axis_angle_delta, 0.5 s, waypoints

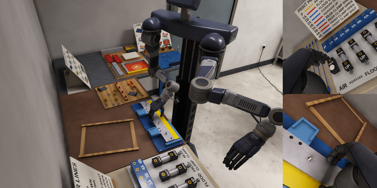R 254 9 54, -2 1 -100, 92 -39 -2, 52, tips 15 14 125, 23 81 125, 6 81 125, -10 41 65, -21 39 59. L 401 560 273, 0 0 -100, -92 38 0, 96, tips 15 12 123, 21 -106 124, 4 -106 125, -13 -107 122, -28 -104 102. Base. Camera 1061 641 1014, -58 -55 -60, -69 73 -1

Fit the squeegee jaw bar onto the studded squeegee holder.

right position: 0.1 0.0 2.4; rotation: 0.37 0.91 0.17 0.1; gripper: 5.0; thumb: 0.0 0.0 0.0; index: 0.0 -0.1 0.1; middle: 0.0 -0.2 0.0; ring: 0.0 0.0 0.0; little: 0.0 0.0 0.0
base: 0.0 0.0 0.0
